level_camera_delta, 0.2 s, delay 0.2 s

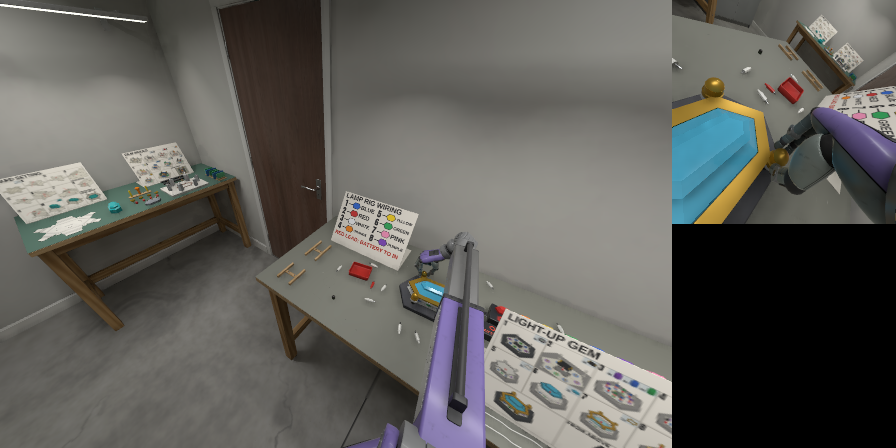R 400 765 707, 0 100 0, -94 0 34, 19, tips 15 29 122, 24 63 123, 6 63 123, -9 31 78, -18 32 70. Base. Camera 1703, 0 57 82, 100 0 0

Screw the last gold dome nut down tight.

R500500500500594500483t502518494i499492498m500494497r500498493l501499493
